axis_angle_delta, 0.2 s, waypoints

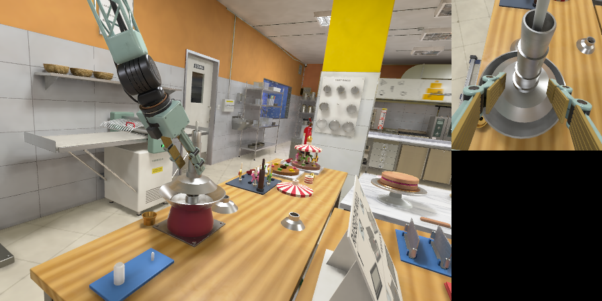R 650 474 1117, 23 55 -80, 93 -37 1, 82. Camera 954 -295 1344, -22 95 -20, 97 24 9

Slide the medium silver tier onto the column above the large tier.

position: 0.9 -3.6 2.3; rotation: -0.04 0.15 0.99 4.5; gripper: 7.9
